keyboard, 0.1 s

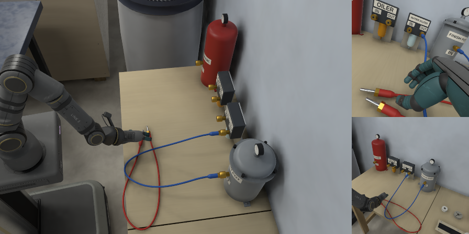R -101 1066 640, 26 87 43, 96 -20 -17, 25, tips 13 20 104, 18 58 105, 3 58 105. Base. Camera 1130, 2 82 57, 100 -3 0

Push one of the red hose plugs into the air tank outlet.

> a1 f2 x1
